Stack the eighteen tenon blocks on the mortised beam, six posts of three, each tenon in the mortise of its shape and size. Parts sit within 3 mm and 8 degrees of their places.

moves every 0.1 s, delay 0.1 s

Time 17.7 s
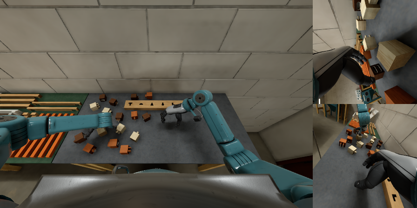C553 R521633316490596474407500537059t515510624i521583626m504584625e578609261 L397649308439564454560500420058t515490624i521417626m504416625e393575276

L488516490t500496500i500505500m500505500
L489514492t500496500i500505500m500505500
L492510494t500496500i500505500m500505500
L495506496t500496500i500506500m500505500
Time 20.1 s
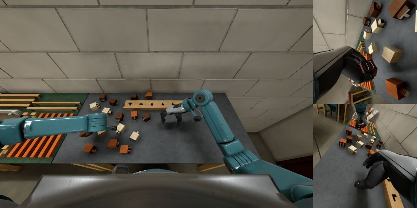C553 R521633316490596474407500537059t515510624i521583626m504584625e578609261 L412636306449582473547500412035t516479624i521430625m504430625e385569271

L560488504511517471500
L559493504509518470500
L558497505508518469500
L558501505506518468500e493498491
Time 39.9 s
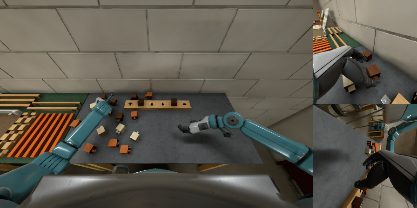C553 R545638315472577558410500456059t515510625i521584625m504584625e624583248 L420646363520576562595500470074t515498624i521409626m504409625e412605256

L504514509m500505500
L505519512499501500500t500495500i500504500m500505500
L504519513t500495500i500504500m500505500
L503516511t500495500i500504500m500505500
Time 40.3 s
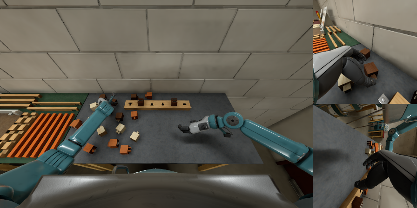C553 R545638315472577558410500456059t515510625i521584625m504584625e624583248 L421651366520576561595500469066t515494624i521413626m504413625e416605259

L502512508i500504500m500505500
L502507504t500496500i500504500m500505500
Lt500496500i500504500m500505500
Lt500496500i500505500m500505500
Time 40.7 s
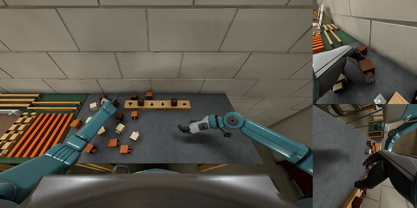C553 R545638315472577558410500456059t515510625i521584625m504584625e624583248 L422656370520577561595500469055t515488624i521418626m504419625e420605263

Lt500501500i500505500m500500499
L500497500t500498500i500501500m500501500
L500492500t500491499i500504499m500502499
L500486500t501484498i500507499m500505499
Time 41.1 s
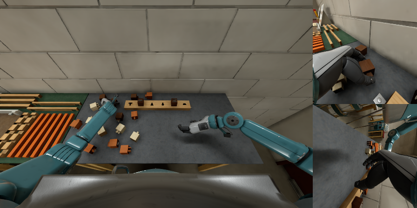C553 R545638315472577558410500456059t515510625i521584625m504584625e624583248 L422656370520577561595500469054t515489624i521420626m504421625e420605263

L500483500t501483498i500509499m500505499
L500483500t501483498i500511499m500506499
L499486500i500512498m500506499
L500493500
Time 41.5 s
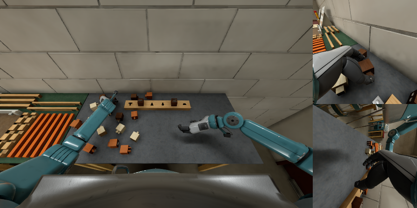C553 R545638315472577558410500456059t515510625i521584625m504584625e624583248 L422650370520577561595500469050t515486624i521420625m504422625e418604263

hold
hold
L505491498499503501500e493498500
L512483494496507502500e488496499
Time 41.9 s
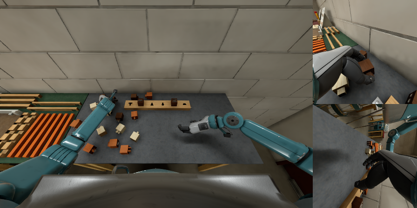C553 R545638315472577558410500456059t515510625i521584625m504584625e624583248 L422648370520577561595500469050t515486624i521420625m504423625e417604262

L518479490491515504500
L523479489487523506500
L525481488486529509500
L526486488486532510500
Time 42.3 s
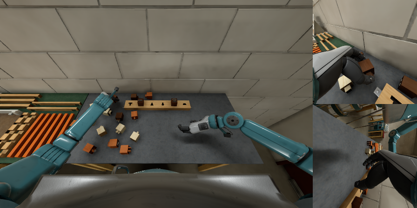C553 R545638315472577558410500456059t515510625i521584625m504584625e624583248 L429640366527584547587500450050t515486624i521421625m504423625e411601263

L526489488488534511500
L527491487490535511500e483482511
L527493487493535511500e486482510
L527495487495535511500e490484510
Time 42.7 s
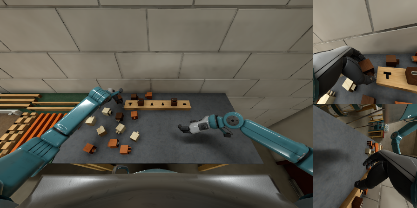C553 R545638315472577558410500456059t515510625i521584625m504584625e624583248 L441635360528594518554500416050t515486624i521421625m504423625e404595266

L527497487496535511500
L527498487497535510500
L527498487499535510500
L528499486501536509500
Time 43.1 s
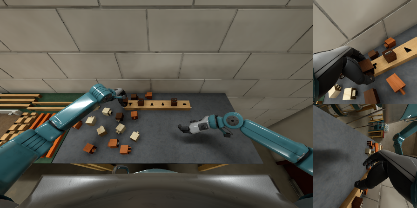C553 R545638315472577558410500456059t515510625i521584625m504584625e624583248 L452634353516599501506500400050t515486624i521421625m505423625e401589270

L529500485502536509500
L528501485503536509500
L528502485504535508500
L527502485506535508500
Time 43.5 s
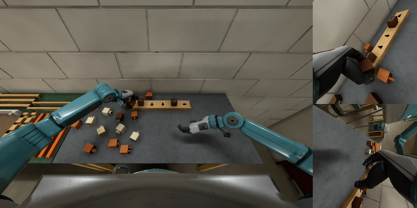C553 R545638315472577558410500456059t515510625i521584625m504584625e624583248 L465635346499600500449499414050t515486624i521421625m505423625e401585275

L527503484507535507500
L527505483508535507500
L526506484510535506500t502483498i499511499
L526506484512535505500
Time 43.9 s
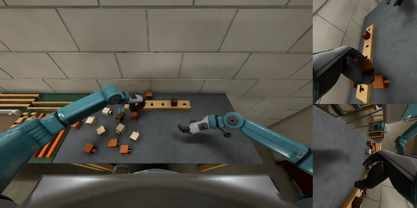C553 R545638315472577558410500456059t515510625i521584625m504584625e624583248 L475636341492599511417499445050t515486624i521421625m505423625e403584278

L525506484514534504500
L525508483515533503500e503497505
L524509483516533501500
L523510484517532499500
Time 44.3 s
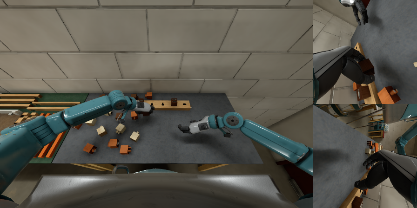C553 R545638315472577558410500456059t515510625i521584625m504584625e624583248 L486639335496594534400499492050t516486624i520420625m504423625e404583280

L522512485519531496500
L522513485520530494500
L520514487518527493500
L517514489516524492500
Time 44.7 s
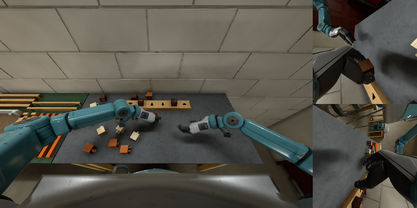C553 R545638315472577558410500456059t515510625i521584625m504584625e624583248 L498644328525579556409499541050t516486624i520420625m504423625e406584280

L517516490515521491500
L519521489515519489500
R500500500 L519524489514517489500e524541471
L514524492509511492500e524533475
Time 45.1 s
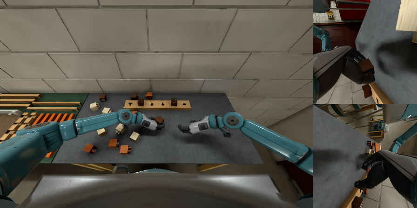C553 R545638315472577558410500456059t515510625i521584625m504584625e624583248 L506650325549564560423499564050t516486624i520420625m504423625e410591276

L508521495505505496500
L503514498t500484498i501512499
L501507500
L500502501
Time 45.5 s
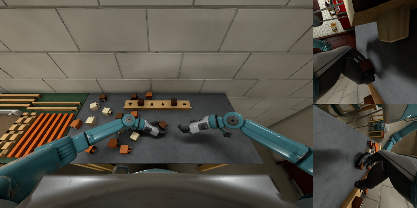C553 R545638315472577558410500456059t515510625i521584625m504584625e624583248 L510658322560554559430499571050t516486624i521420625m505423625e418601269

L500501500
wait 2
Lt501488499i500508499m499503500
L500500500t500497500i500502500m500501500
Lt500501500i500499500m500499500
Lt500501500i500498500m500499500
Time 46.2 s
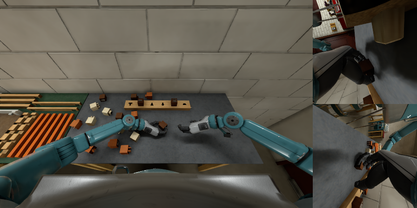C553 R545638315472577558410500456059t515510625i521584625m504584625e624583248 L510658322559554560430499571052t515488625i521419626m505422625e418601269

L500499501t500502500i500498500m500498500
L499497500t500502500i500498500m500497500
L495491495500501500500t500506500i500494500m500492500
R499501500500499500500 L488485490500499501500t500506500m500492500
R491503499502496501500 L479482492498490502500
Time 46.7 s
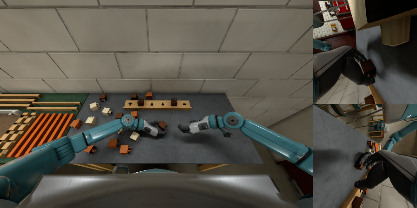C553 R545638315472577558410500456059t515510625i521584625m504584625e624583248 L508656321559554559430498571061t515491625i521415626m504417625e416600269

R483505498503494502500 L473483495496481503500
R479506498504492502500 L477487498496480503500
R479506498505490503500 L487491500496482501500t501500500e485495492
R479507498505489503500 L493494501496484500500e497514475
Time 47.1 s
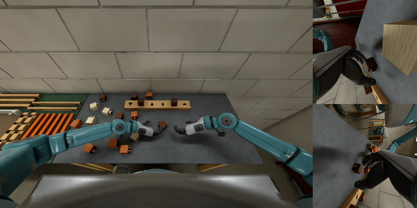C553 R537640314462572558416500445059t515510625i521584625m504584625e619588249 L498649320539560570413498550068t515495625i521412626m504413625e402593266

R479507498505489503500 L492496501496483501500i500501500m500501500e504523465
R475510500505489503500 L490496502495481502500i499500500m499500500e510526462
R470515503504488504500 L489496504495478502500t500495500i500503500m500502500
R473516505503491503500 L490497504496480502500t500497500m500503500
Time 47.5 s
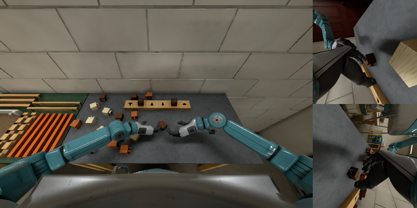C553 R528644314451567556425500434059t515510625i521584625m504584625e614593252 L494648320522565573404499529067t515494625i521412626m504413625e403600256

R482511504502495502500 L492498503497485501500t500497500i500502500m500501500
R491506503 L496499502498492501500t500501500
L498500500t500498500i500502500m500501500
R500501500 Lt500491500i500506500m500503500
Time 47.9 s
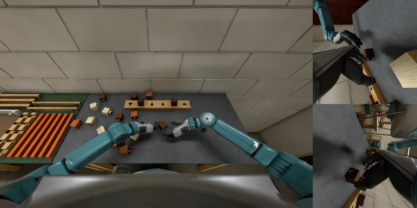C553 R520648315445564554430500429059t515510625i521584625m504584625e606598256 L491647322507568573401499511062t515492625i521415626m504415625e409607245

L500500500t499500500i501500500m500501500
Lt500501500i500499500
Li500498500
hold
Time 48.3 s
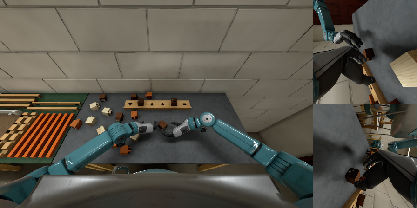C553 R521648315445564554430500429059t515510625i521584625m504584625e606598256 L491647321507568573401498511060t515490625i521416626m504416625e409607245

hold
R496506504t500501500i500499500m500499500 L495496502499495500500
R491512509500501500500t500505500i500495500m500495500 L490491504497488500500
R488516511 L486490506495480499500
R488516511500501500500i500495500m500495500 L485490508493473499500
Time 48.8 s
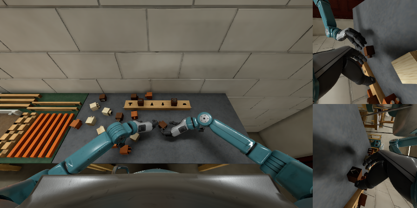C553 R518651318446564554429500429054t515512625i521581625m504581625e603599257 L488645323499570571400499500060t515490625i521416626m504416625e411608243

R490514509t500504500i500495500m500495500 L484492509492467499500
R493511507500501499500t500504500i500495500m500495500 L484493509492464498500
R496506504t500504500i500495500m500495500 L484494508492463497500e544510490
Rt500504500i500495500m500495500 L484495508492463496500e530504505
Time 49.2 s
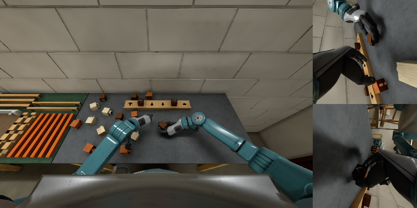C553 R514657321447564555428500430044t515517625i521575625m504575625e597602260 L480642325471578555411499454060t515490625i521416626m504416625e427615234

Rt500504500i500495500m500495500 L484496509493463494500e519501515
Rt500505500i500495500m500495500 L485496510494464493500e514499521
R500496500t500501500i500499500m499500500 L484496510495464493500e510498524
R500492501t501511498i500494499m500498499 L484497509496465493500e506497526
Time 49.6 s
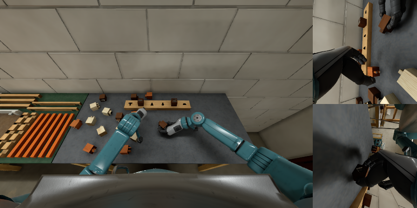C553 R514657321447564555428500430037t515519625i521571626m504571626e596602260 L472641328457586526447499415060t515490625i521416626m504416625e437616239

R500487501t502521495i500488497m500495498 L486498508498469493500e502496525
R500484500t502527492i499484495m501492497 L488498506499475494500e499495521
R500483500t502525493i499483495m500491497 L492498504499482496500e499496515
R500486500500500501500t502526493i499482495m500489497 L495499503499489497500e500497510
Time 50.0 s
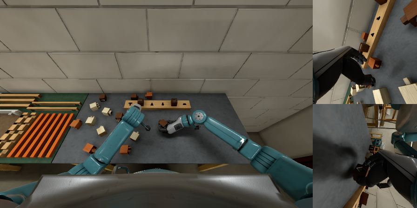C553 R514650322447564555428500430034t515522624i521571625m504571625e599600261 L466640330459591504488499401060t515490625i521416626m504416625e438613250

R500492500 L498500501500495499500e500499505
L499500500500498500500
hold
hold
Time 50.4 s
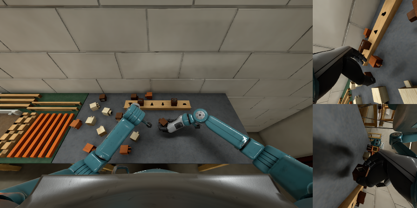C553 R514648321446564555428500430034t516521624i521570625m504570625e600600261 L466640330460592502494499400060t515490625i521416626m504416625e438613251

R505494499498505498500 L495500503500495499500e496498505
R510489497495510496500 L489499505500488497500e495496510
R513487498490517493500 L485498506501480495500e502497510
R514488501486524491500 L483498507501473493500
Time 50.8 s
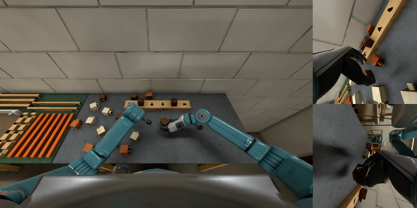C553 R517645321455569556422500438034t516521624i521570625m504570625e603598260 L463639332462593498505499400060t515490625i521416626m504416625e437612254

R515489505483528491500 L482498507502468492500
R515490508481530493500 L482498507503466492500
R514491511480531495500t501527492 L482499507504465493500
R514493513479532497500 L482499506505465493500e514495511
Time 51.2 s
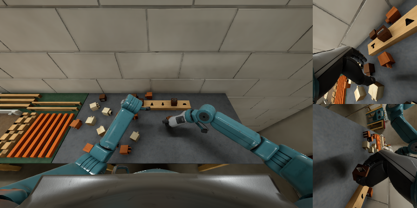C553 R526641324490588546402499480034t516521624i521570625m504570625e606596261 L455639334480597486556499417060t515490625i521416626m504416625e446611258

R515494515479532500500e489505505 L482499505506465494500e504494514
R515495516479531502500 L482500505507465495500e498493516
R515496517479531504500 L481501506508465496500e499493515
R516496519480531506500 L482502505508466497500e499492514
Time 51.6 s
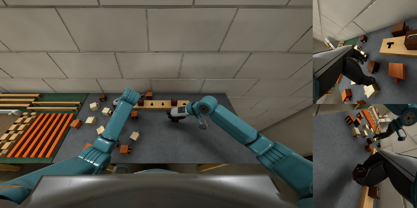C553 R532639329503598518403498526034t515521624i521570625m504570625e602597264 L448639337495599489590500456060t515490625i521416626m504416625e447608264

R518497520481530508500 L483504505508468498500e499493513
R518498521482530511500 L483506505507471499500e497493512
R518499523483531513500 L486509504505479499500e495495509
R519499524485531514500 L489510503504487500500e496497505
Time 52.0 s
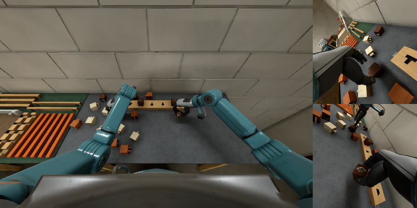C553 R539639337490599491425498566034t515521624i521570625m504570625e599598266 L441642339500600498600500495060t515490625i521416626m504416625e445605269

R520500525487530516500 L494507502502494500500e498499502
R521501526489530517500
R522503528491531518500 L500500500500500500500
R522504531493530519500
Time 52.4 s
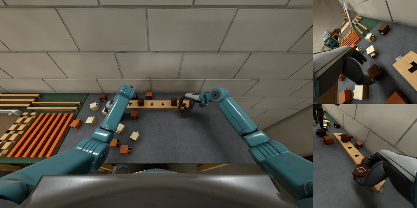C553 R546638347464592484456498590034t515521624i521570625m504570625e598599266 L439643340500600500600500501060t515490625i521416626m504416625e445605270

R522506535496528518500
R520507536498525516500
R516509530500517510500
R510510520500508505500
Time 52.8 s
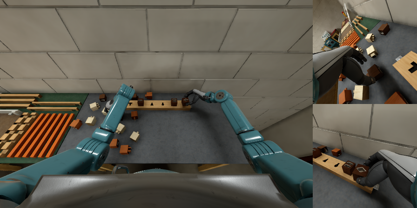C553 R554641363437578499496498600034t515521624i521570625m504570625e592600268 L439643339500600500600500501060t515490625i521416626m504416625e445605270

R504508510501503501500
R501505503
R500503501
hold
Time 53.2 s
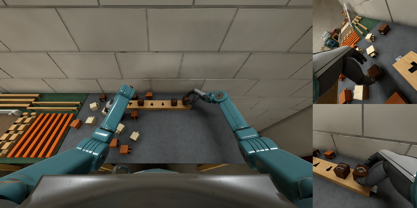C553 R556643366436577501499498600034t515521624i521570625m504570625e590600270 L439643339500600500600500501060t515490625i521416626m504416625e445605270

R500500500
hold
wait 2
R500502500499501499500
R500503500
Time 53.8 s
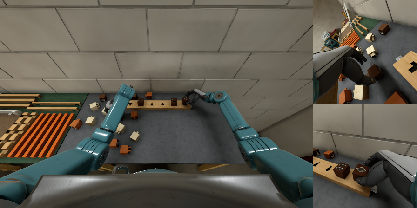C553 R556644366436577501499498600034t515521624i521570625m504570625e590600270 L439643339500600500600500501060t515490625i521416626m504416625e445605270

R499504500499501499500
R500505500
R500506500
R500507500
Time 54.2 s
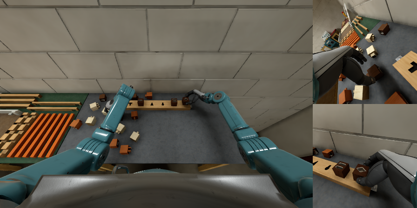C553 R556646366438578501500499600034t515521624i521570625m504570625e590600270 L439643339500600500600500501060t515490625i521416626m504416625e445605270

R500508500
R500508500
hold
R500502500
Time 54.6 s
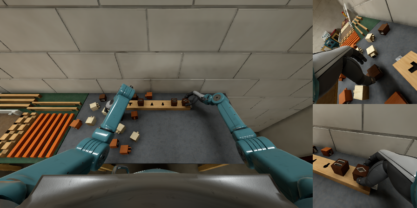C553 R556649366437578501500499600034t515521624i521570625m504570625e589600271 L439643339500600500600500501060t515490625i521416626m504416625e445605270

hold
hold
R500501500t500514497i500491498m501495498 L500509500t500495500i500505500m500505500
Rt499500500i500499500m500499500 L500517500
Rt500499500i500501500m500501500 L500522500i500505500m500505500
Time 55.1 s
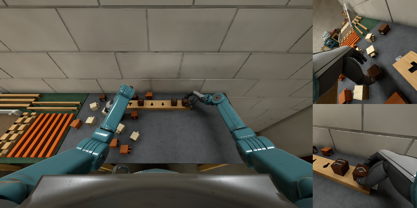C553 R556649366437578501500499600035t515521624i521570625m504570625e589600271 L439645340500600500600500501058t515490625i521417626m504416625e445605270

R500500500t500499500i500502500m500502500 L500522500t500496500i500505500m500505500
Rt500499500i500502500m500503500 L500520500t500496500i500505500m500505500
R500498500t500498500i500503500m500503500 L500515500i500505500m500505500
R505492500t500493500i500507500m500507500 L500508500t500496500i500506500m500505500
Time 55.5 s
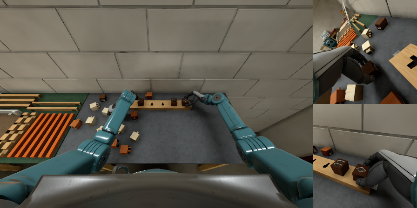C553 R556649366438578501500499600039t515518625i521572625m504573625e589600271 L439654339500600500600500501046t515484625i521424626m504423625e446606269

R510485498t500495500i500507500 L500503499t500496500i500506500m500505500
R512475491t500497500 Lt500496500i500506500m500505500
R511469481 Lt499500500i500501500m500505500
R506472466 L500500500t500494499i500504499m500501500
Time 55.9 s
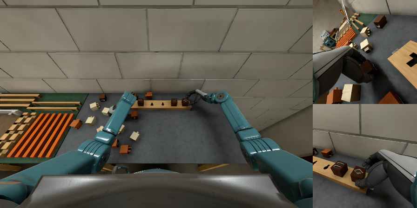C553 R559641363438578501500499600051t515513625i521579625m504579625e595600265 L439656339500600500600500501038t516482625i521430626m504429625e446606268

R499479452t500499500i500502500m500502500 Lt501483496i500510497m500503498
R494489444t500496500i500504500m500504500 L500496500t502473493i499516495m500506497
R491497444m500504500 L500492500t502473492i499517495m500508497
R490505449 L500487500t502473493i499518495m500509498
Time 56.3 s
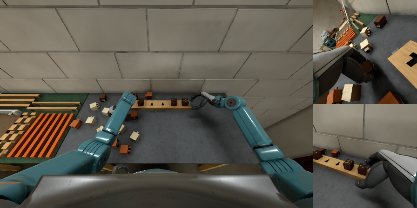C553 R560633346438579501501499600054t515512625i521581625m504581625e603602250 L439655339500600500600500501035t515480624i521430625m504429625e446606268

R491510457 L500483500
R494511469 L500483501
R496510480 L500486501
R499506490500499500500
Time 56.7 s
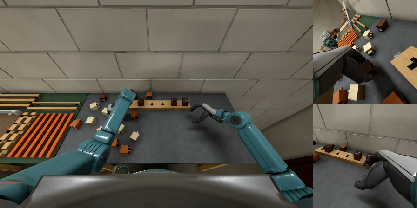C553 R556636328438578501500499600059t515510625i521583625m504584625e606603233 L439649339500600500600500501035t515479624i521430625m504430625e446606269

L500498500
R500500500
hold
L501498499
L506492497500503500500
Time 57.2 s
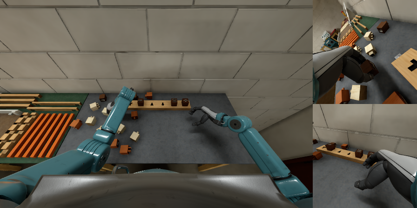C553 R556638325438578501500499600059t515510625i521583625m504584625e606603231 L439647339500600500600500501035t515479624i521430625m504430625e446606269

L513486495500508500500
L521484493500518500500
L526485491500526500500e490508485
L529489490499532500500
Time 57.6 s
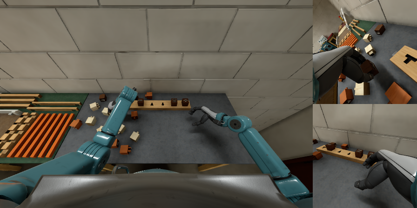C553 R556638325438578501499499600059t515510625i521583625m504584625e606603231 L445642337500600500599500487035t515479624i521430625m504430625e445607266

L529493490499535500500
L529497490500536500500
L528499490500536500500
L528501490499536500500e479503488
